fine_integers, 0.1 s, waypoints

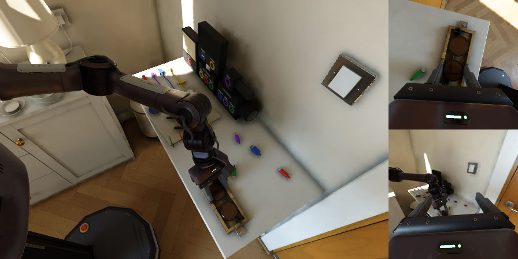R 443 -315 340, 66 74 -11, 75 -65 13, 110. L 560 -94 28, 10 -42 -90, -97 -23 0, 52. Base. Camera 422 -266 662, 21 53 -82, 92 -40 -2
44326,-31521,33965,-18052,-9588,-17154,11000,55958,-9443,2814,22139,-17445,5084,5189,0,0,0

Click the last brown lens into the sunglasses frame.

44353,-31524,33955,-18051,-9599,-17162,11000,55957,-9591,3313,22208,-17471,5062,5191,28,-49,0
